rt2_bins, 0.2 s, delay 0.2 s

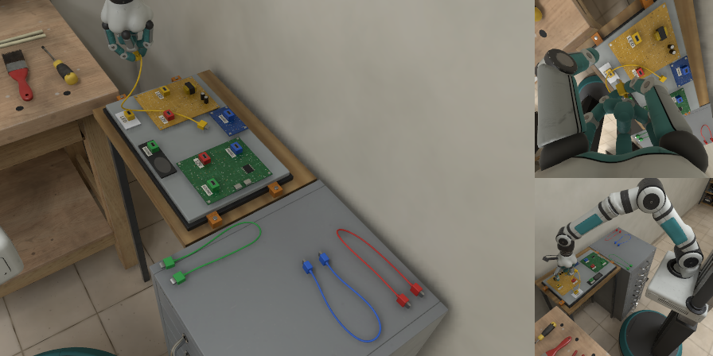R 606 277 202, 11 5 -99, -9 -99 -6, 55, tips 0 -65 147, 11 -1 145, -10 -14 108, 14 -19 85, -11 -1 145. Base. Camera 124 -575 853, 50 44 -74, 71 -70 6

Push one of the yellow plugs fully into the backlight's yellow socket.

0 115 120 99 124 135 123 164 128 128 128 128 128 128 128 128 128 128 128 128 128 128 128 128 128 128
